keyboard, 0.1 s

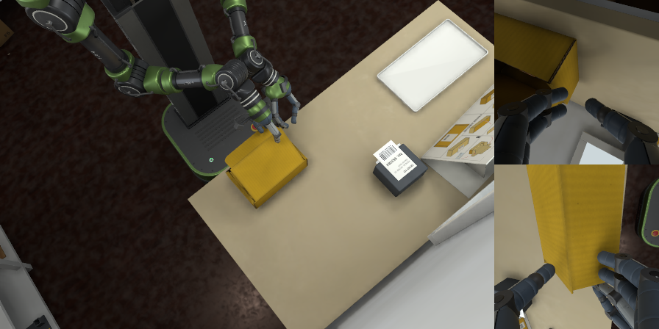R -121 1346 543, 20 95 -23, -63 30 72, 52, tips 0 -35 146, 12 33 146, -12 34 146. L -65 1429 613, 25 57 -78, 78 36 51, 21, tips 0 19 145, 12 -19 147, -12 -19 147. Base. Camera 2334, -13 94 31, 99 14 0

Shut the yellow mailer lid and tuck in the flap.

R> x1 L> d2 r1 s4 i3 e2 j5
